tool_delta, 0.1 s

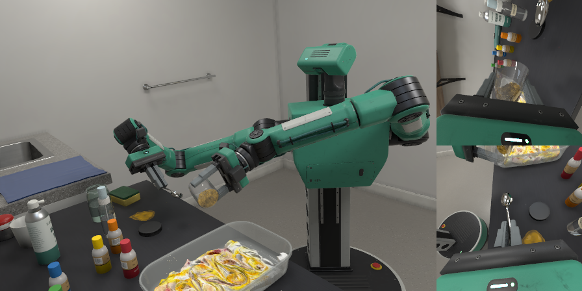R -213 391 931, 49 70 -52, -72 -1 -70, 7. L -78 358 775, -80 37 -46, 32 93 19, 57. Camera 480, -3 29 96, 99 10 0

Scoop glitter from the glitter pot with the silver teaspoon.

R533482500489493512493 L500500500500500500483
